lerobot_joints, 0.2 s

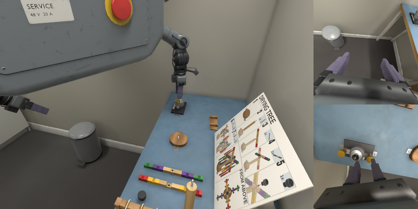R joints 78 17 127 101 59 -17 100, 209 -570 129, 1 0 -100, -81 59 0, 33. L joints 36 33 -48 84 -61 -11 -138, 508 84 180, 13 -62 -77, -94 -33 11, 94. Torso joints 681. Camera -340 95 587, 64 -56 -53, -67 -74 -3
{"right_j1.pos": 78.3, "right_j2.pos": 16.9, "right_j3.pos": 126.7, "right_j4.pos": 100.6, "right_j5.pos": 59.2, "right_j6.pos": -17.1, "right_j7.pos": 99.7, "right_grip.pos": 35, "left_j1.pos": 35.9, "left_j2.pos": 33.4, "left_j3.pos": -48.3, "left_j4.pos": 84.1, "left_j5.pos": -61.5, "left_j6.pos": -11.2, "left_j7.pos": -138.2, "left_grip.pos": 100, "t1.pos": 681.2}

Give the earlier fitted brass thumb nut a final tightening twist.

{"right_j1.pos": 77.6, "right_j2.pos": 17.6, "right_j3.pos": 124.4, "right_j4.pos": 96.7, "right_j5.pos": 60.8, "right_j6.pos": -15.1, "right_j7.pos": 95.0, "right_grip.pos": 35, "left_j1.pos": 35.9, "left_j2.pos": 33.4, "left_j3.pos": -48.3, "left_j4.pos": 84.1, "left_j5.pos": -61.5, "left_j6.pos": -11.2, "left_j7.pos": -138.2, "left_grip.pos": 100, "t1.pos": 681.2}
